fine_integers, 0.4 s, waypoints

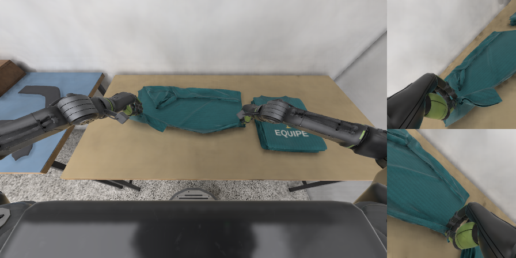R 470 -248 72, -1 -1 -100, 100 7 -1, 0, tips 17 43 122, 20 58 126, 5 57 125, -13 52 122, -28 54 109. L 445 237 173, 20 -7 -98, -93 30 -21, 0, tips 16 -46 121, 22 -58 126, 4 -54 124, -12 -51 122, -27 -54 109. Base. Head 0 57. Camera 91 0 597, 54 0 -84, 0 -100 0
47022,-24787,7212,21363,22978,-201,0,1672,4265,12241,2050,5767,12570,465,5740,12495,-1261,5172,12189,-2772,5392,10903,44497,23708,17273,-17619,24326,-2614,0,1552,-4565,12130,2226,-5804,12565,395,-5407,12378,-1238,-5130,12164,-2734,-5357,10940,0,0,0,5,10014

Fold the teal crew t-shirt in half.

49157,-24938,7803,21440,23251,-587,0,1808,6163,11345,2047,4258,11966,426,5108,12184,-1257,5142,12180,-2764,5388,10904,50310,23218,19134,-18891,22753,-2904,0,1771,-6061,11413,2006,-4374,11992,430,-4982,12183,-1238,-5202,12161,-2738,-5413,10940,1,0,1,-6,10014
